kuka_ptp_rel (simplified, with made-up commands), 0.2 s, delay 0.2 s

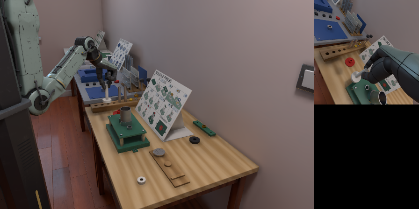R joints 5 -11 135 -7 -88 11, 467 -38 1004, 0 1 -100, 96 -29 0, 2, tips 20 41 148, 21 70 150, 8 54 76, -13 51 68. Torso joints 765. Base. Camera -500 -677 1397, 86 31 -40, 35 -94 3

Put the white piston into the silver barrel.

PTP_REL {A1 9.21, A2 1.03, A3 1.20, A4 8.01, A5 -3.22, A6 -10.29}
GRIP(0.0)
